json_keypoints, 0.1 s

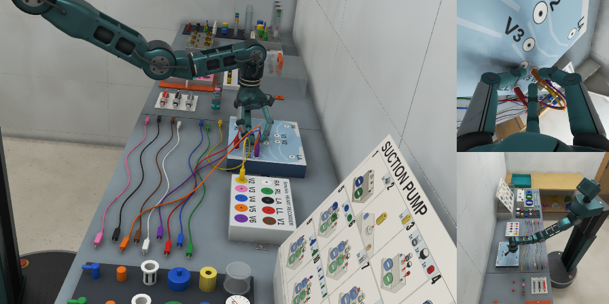R 644 -93 72, 3 -64 -77, 1 -77 64, 24, tips 0 -21 153, 17 10 153, -18 10 153. Base. Camera 242 -1289 705, 23 85 -48, 97 -22 9
{"arm": {"points": [641.2, -16.9, 164.7, 644.2, -76.3, 58.2, 644.5, -110.3, 86.3], "thumb": [0.0, -20.9, 152.9], "index": [16.6, 9.6, 152.5], "middle": [-18.0, 10.4, 152.9]}, "base": [0.0, 0.0, 0.000]}

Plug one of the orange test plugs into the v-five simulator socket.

{"arm": {"points": [636.7, -6.8, 180.4, 640.2, -56.5, 69.0, 639.7, -93.4, 94.4], "thumb": [0.0, -22.4, 153.4], "index": [17.2, 9.8, 152.7], "middle": [-17.3, 10.0, 152.0]}}
